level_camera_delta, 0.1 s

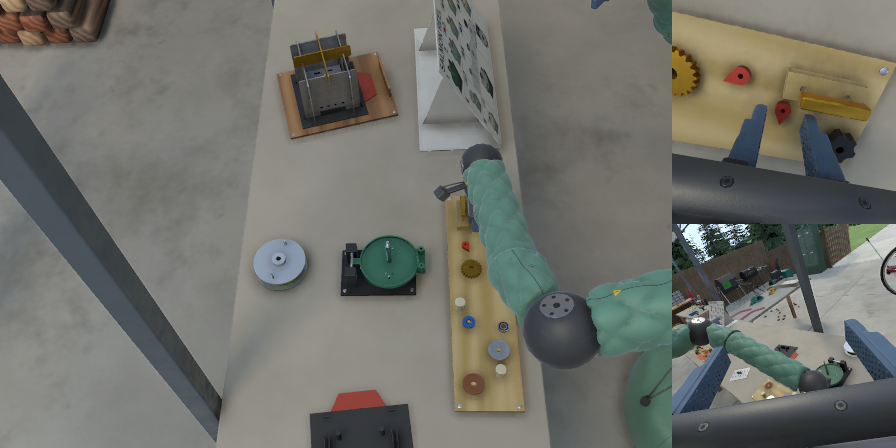R 335 923 1092, -74 7 -66, -66 12 75, 110. L 176 1434 934, 0 100 0, 6 0 100, 33. Camera 1484, -9 83 55, 99 10 0

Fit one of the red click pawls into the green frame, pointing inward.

R500500500 L500509500
